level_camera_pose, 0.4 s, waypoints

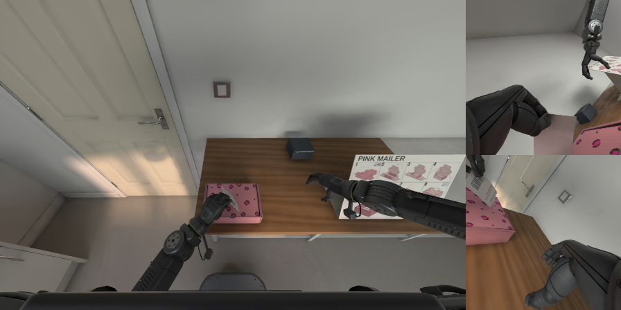R 311 526 281, -9 99 15, -49 -17 86, 62, tips 12 2 104, 18 77 105, 4 76 105, -11 77 102, -23 78 91. L -16 533 241, 56 53 64, -35 85 -40, 0, tips 12 -36 103, 15 -43 105, 3 -43 105, -10 -43 101, -23 -41 92. Base. Head 0 49. Camera 1570, 0 75 66, 100 0 0
R578632320491599515451483586062t500500500i500500500m500500500r500500500l500500500 L496633310556553564465585460000t500500500i500500500m500500500r500500500l500500500 B500500500 E500500

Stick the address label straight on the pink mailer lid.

R578632320492599515451483586062t500500499m500499501l500499500 Lt503488495i501513494m500503499
